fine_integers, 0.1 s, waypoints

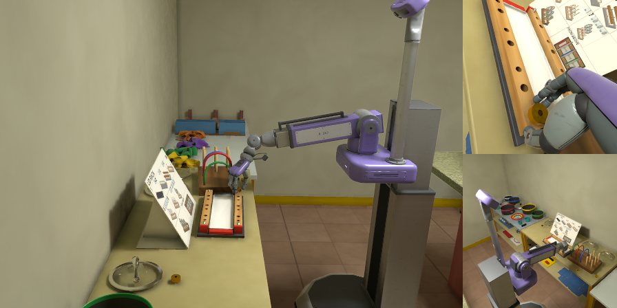R 632 70 903, -2 -1 -100, 75 66 -2, 38, tips 15 21 122, 23 74 123, 7 74 123, -8 31 78, -18 32 70. Base. Camera 739 1984 1659, -3 -96 -29, -100 3 2
63194,6991,90264,-12896,-28528,215,3831,1542,2068,12197,2348,7389,12302,665,7410,12279,-842,3147,7803,-1844,3184,7009,0,0,0

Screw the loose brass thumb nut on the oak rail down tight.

63312,6915,90352,-5356,-30933,90,3824,1560,2017,12197,2346,7394,12301,658,7417,12276,-824,3072,7707,-1829,3196,7046,4,10,0
